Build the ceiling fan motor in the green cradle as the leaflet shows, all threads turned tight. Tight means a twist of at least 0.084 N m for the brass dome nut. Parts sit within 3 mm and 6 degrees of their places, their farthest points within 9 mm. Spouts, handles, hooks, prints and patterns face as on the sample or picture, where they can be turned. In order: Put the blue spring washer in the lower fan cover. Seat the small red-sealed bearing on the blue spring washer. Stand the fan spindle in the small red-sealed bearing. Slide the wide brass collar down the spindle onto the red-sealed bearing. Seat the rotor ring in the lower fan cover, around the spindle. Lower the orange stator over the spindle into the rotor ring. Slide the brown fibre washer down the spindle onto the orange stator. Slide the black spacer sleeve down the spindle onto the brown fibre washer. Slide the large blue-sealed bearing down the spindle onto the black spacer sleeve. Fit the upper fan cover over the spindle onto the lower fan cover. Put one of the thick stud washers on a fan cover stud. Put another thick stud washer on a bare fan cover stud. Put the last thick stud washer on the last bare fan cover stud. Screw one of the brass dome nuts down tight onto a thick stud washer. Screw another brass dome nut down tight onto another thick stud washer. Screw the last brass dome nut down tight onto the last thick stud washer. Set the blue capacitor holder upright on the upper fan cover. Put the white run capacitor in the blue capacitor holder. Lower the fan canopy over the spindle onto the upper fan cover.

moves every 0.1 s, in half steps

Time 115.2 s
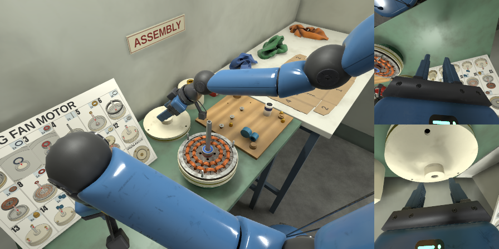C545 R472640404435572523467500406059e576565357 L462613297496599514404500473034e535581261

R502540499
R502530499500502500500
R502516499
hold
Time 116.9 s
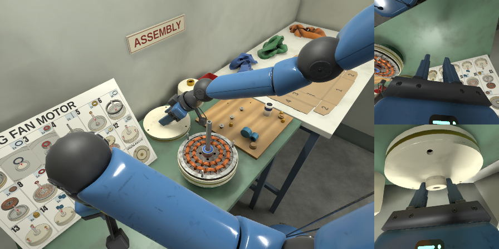C545 R473645404435572523466500406047e572562359 L462613297496599514404500473034e535581261

R502464495500496500500
R510442486500492500500
R518424474500488500500
R525410465500482500500
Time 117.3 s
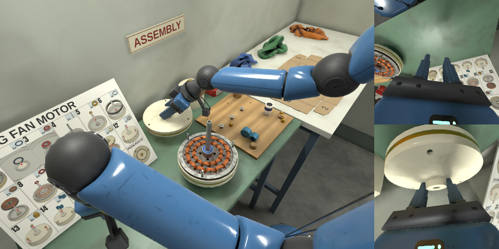C545 R475632400434573518474500404047e582569354 L462613297496599514404500473034e534581261

R528404460500478500500
R529404459500478500500
R529404457500478500500
R530406455499478498500
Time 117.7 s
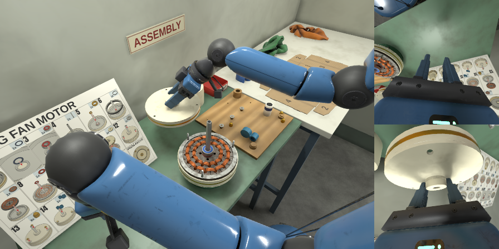C545 R482611390433574507490501400047e591575350 L462613297496599514404500473034e534581261

R532408454499478498500
R534408449500478500500
R537412445500480500500
R537422445499480498500
